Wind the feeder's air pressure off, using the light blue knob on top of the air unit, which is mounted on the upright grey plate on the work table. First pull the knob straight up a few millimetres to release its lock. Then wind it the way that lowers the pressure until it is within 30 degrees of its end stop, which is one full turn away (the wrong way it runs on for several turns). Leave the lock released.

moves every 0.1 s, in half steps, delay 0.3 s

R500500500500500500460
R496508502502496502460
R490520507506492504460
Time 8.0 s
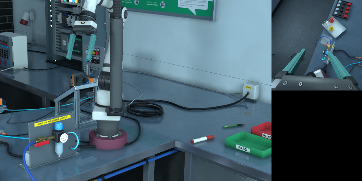C515 R449580672483589457413508549080

R481540513512484505469
R473564520516478507500
R470584524519472511500
R468600528521470513500
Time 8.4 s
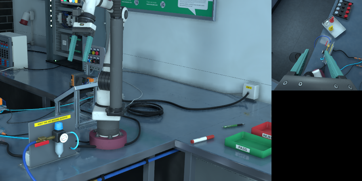C515 R447583673483589459411505546049

R466608528521470513500
R468610526519472513500
R468608524517470515500
R469606522517468515500
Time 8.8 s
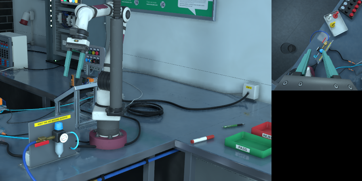C515 R440605678484594469403491524040

R471592520515470511500
R477574514513474509500
R482552507509478507500
R488532503506484506500
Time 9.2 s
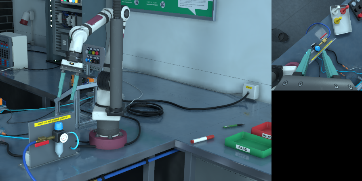C515 R433626682482595476402482501040

R494516500504490504500
R496506500
R498502500
hold
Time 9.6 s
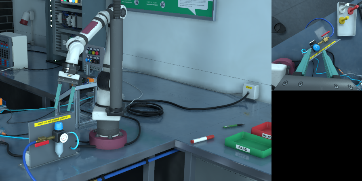C515 R431634683481596478403478489040

hold
R500502498
R498514494
R495528488502500500500
R493540486
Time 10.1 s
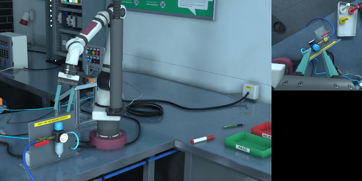C515 R430635683481596478403478488040

R491546489502500502500
R491546493502502502500
R492538497
R494528498500500500500
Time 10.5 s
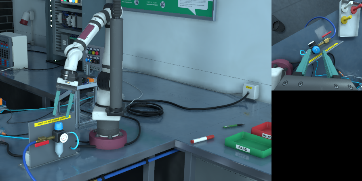C515 R429641681481596480403478487040

R494520500
hold
hold
hold
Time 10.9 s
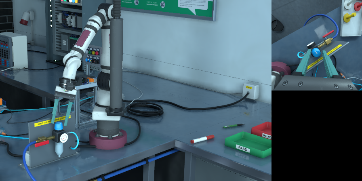C515 R427649680480596481403478487040

R500500500500500500461
hold
hold
hold
R498500500
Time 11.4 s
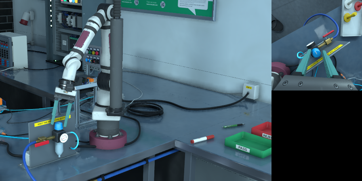C515 R427649680480596481403478487040

hold
R498498500
R498492500
R498488500
R498484500
R498484500
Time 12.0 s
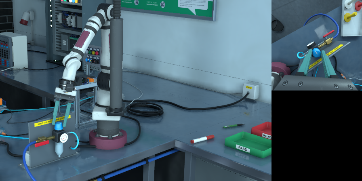C515 R428649680481596481403478488032

hold
hold
R500494500508472505500
R502498502516442507500
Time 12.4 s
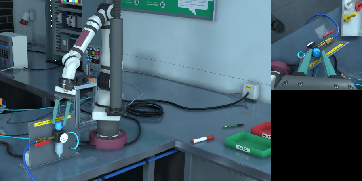C515 R428648680481596481403479487032

R502500502519420511500
R502500502519410513500
R502500504521408521500
R502500504522410529500
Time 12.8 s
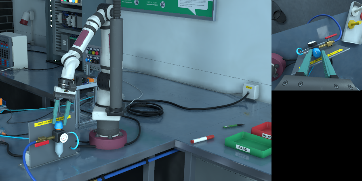C515 R428648681483597483411478461032

R500500504520424533500
R500500502516442533500
R500500500509468521500
hold
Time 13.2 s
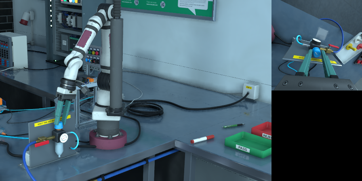C515 R428649681474596486462477411032

hold
hold
R500500498500500500510
R500500498500500500508
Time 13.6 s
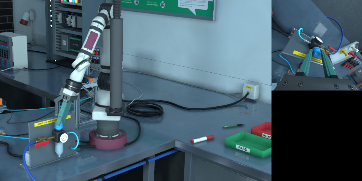C515 R428649681467593486477478405031

hold
hold
R500500502497510490500
R500500502490530477500
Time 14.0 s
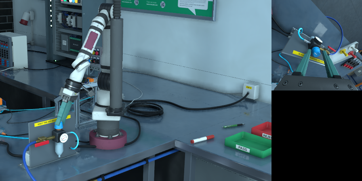C515 R428648681467593486478478405041

R500500500486548471500
R500500496484562471500
R500500496482568475500
R498500498483572483500
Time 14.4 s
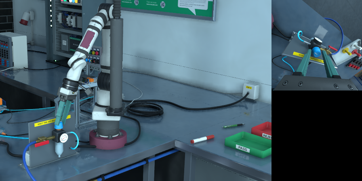C515 R428649681477596486457477413039

R498498498483574489500
R498498498483574491500
R498500498484566493500
R498500500486554495500
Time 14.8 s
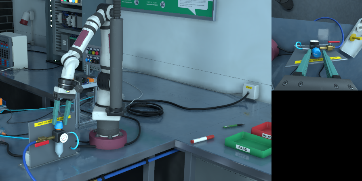C515 R428648681483597484417477449039

R498498500490536499500
R498498500494518500500
R500500500498504500500
hold
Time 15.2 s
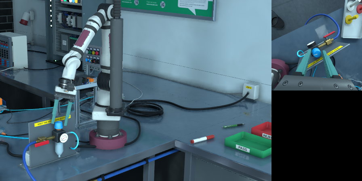C515 R428648681481596482404478485039

hold
R500500500500500500461
hold
hold
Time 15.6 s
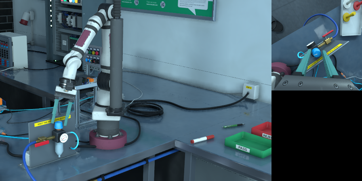C515 R428648680480596481403478489039

hold
hold
hold
R500500500504488500500
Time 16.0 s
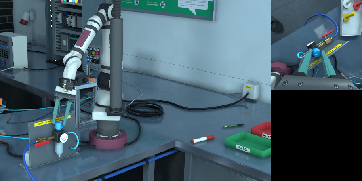C515 R428648680480596481403478489032

R502500500510466501500
R502500500514448505500
R502500502517436509500
R502500502517428511500
R502500502515426513500
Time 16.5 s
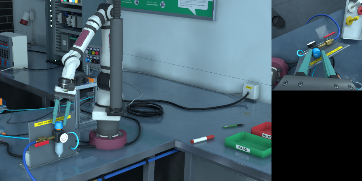C515 R428648680482597482406478473032

R502500502515428517500
R500502504516430525500
R500502502516436529500
R500502502512448531500
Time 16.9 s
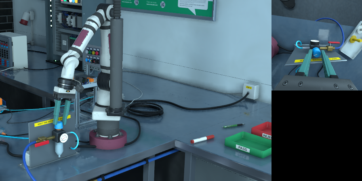C515 R428648681484598485433478429031

R500500500508466524500
R500500500503484512500
hold
hold
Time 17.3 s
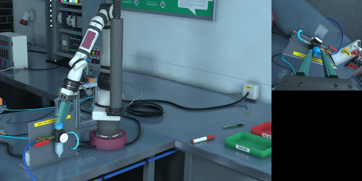C515 R428649681469594487473478406032

R500500498498500500500
hold
hold
R500500498498500500510
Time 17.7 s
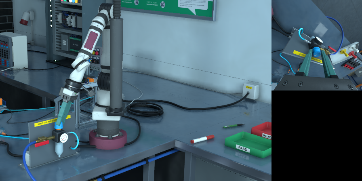C515 R428649681468594487477478405031

R500500498498500500508
hold
hold
R500500502495514490500
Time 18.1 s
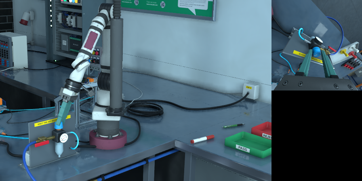C515 R428649681467594486477478405040

R500500500488538473500
R500500498482564465500
R498498496478582467500
R498498496478590475500
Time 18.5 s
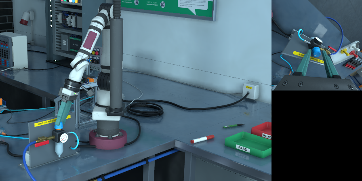C515 R428649681474596486464477409039

R498500496479592483500
R496500498479586489500
R496498498482572493500
R498498500486548497500
